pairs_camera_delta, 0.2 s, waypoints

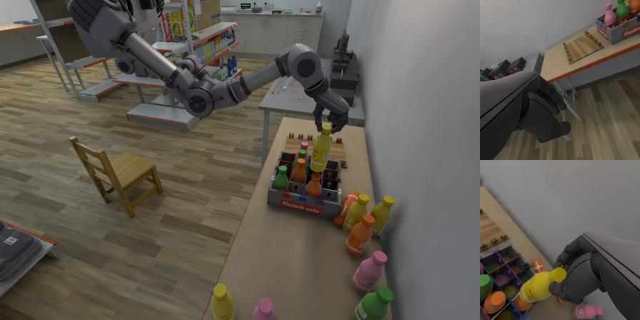R 268 -99 711, 2 78 62, 100 0 -2, 21, tips 15 28 124, 22 63 125, 5 64 125, -12 43 55, -28 40 50. L -138 -335 1283, 7 84 53, -100 4 7, 20, tips 15 -29 124, 22 -64 125, 5 -65 125, -11 -41 66, -27 -38 60. Base. Camera 1496, -2 -78 -62

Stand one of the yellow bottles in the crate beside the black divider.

R: position x=+13 y=-22 z=+25 rotation rx=+0.0 ry=-1.3 rz=-1.1 grip=-15 thumb thumb_x=+4 thumb_y=+31 thumb_z=-12 index index_x=-1 index_y=-16 index_z=-6 middle middle_x=+0 middle_y=-17 middle_z=-7 ring ring_x=+0 ring_y=+0 ring_z=+0 little little_x=+0 little_y=+0 little_z=+0 | L: position x=+0 y=+0 z=+0 rotation rx=-0.1 ry=+0.0 rz=+0.0 grip=+1 thumb thumb_x=+0 thumb_y=+0 thumb_z=+0 index index_x=+0 index_y=-1 index_z=+0 middle middle_x=+0 middle_y=+0 middle_z=+0 ring ring_x=+0 ring_y=+0 ring_z=+0 little little_x=+0 little_y=+0 little_z=+0 | base forward=+0 left=+0 turn_left=+0.0
